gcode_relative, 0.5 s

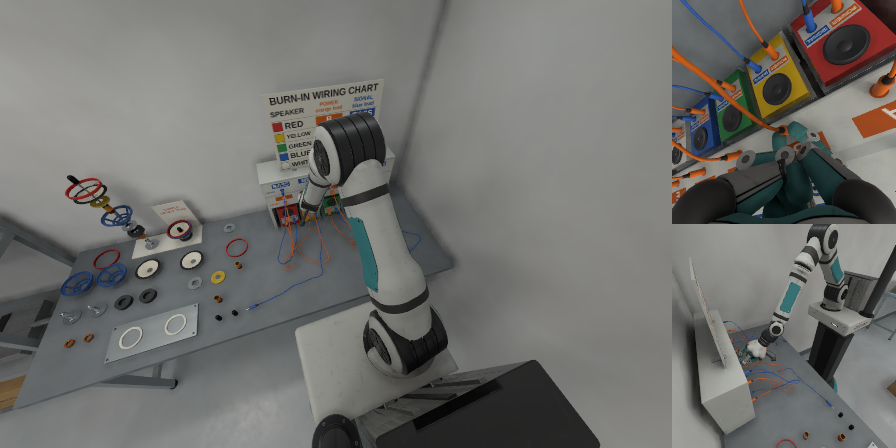R 707 41 178, 68 -10 -73, 73 1 68, 27, tips 0 41 58, -14 9 69, 11 5 141, -11 4 141, 11 0 74. Base. Camera 13 163 918, 57 -20 -80, -33 -94 0

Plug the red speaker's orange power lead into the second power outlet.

G91 G1 X0.0 Y0.0 Z0.0 A0.0 B0.0 C0.0 S38.6
M100 (middle) 13.4 12.0 7.6
M100 (ring) -11.7 9.8 5.8
